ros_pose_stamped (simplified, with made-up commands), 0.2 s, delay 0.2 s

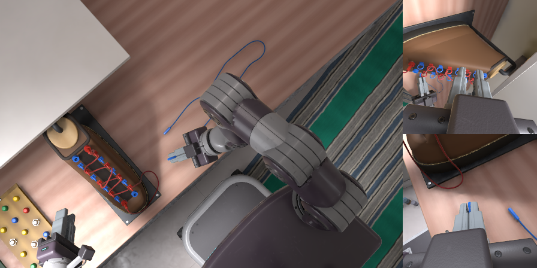R 377 -30 881, 37 65 -67, 90 -43 8, 5. L 446 249 1086, 60 -52 -61, 69 -5 72, 16. Base. Camera 258 -5 2266, 8 -9 -99, -73 -69 0
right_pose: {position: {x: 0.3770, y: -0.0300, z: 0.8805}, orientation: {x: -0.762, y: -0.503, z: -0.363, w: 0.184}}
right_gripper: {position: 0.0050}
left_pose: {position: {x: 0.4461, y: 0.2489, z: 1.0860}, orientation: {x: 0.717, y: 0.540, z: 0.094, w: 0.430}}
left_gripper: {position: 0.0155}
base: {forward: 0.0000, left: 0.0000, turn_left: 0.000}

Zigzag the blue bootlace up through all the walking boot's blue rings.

right_pose: {position: {x: 0.3711, y: 0.0227, z: 0.9452}, orientation: {x: -0.672, y: -0.591, z: -0.433, w: 0.106}}
right_gripper: {position: 0.0000}
left_pose: {position: {x: 0.4037, y: 0.2049, z: 1.0184}, orientation: {x: 0.709, y: 0.574, z: 0.154, w: 0.379}}
base: {forward: 0.0002, left: -0.0001, turn_left: 0.000}
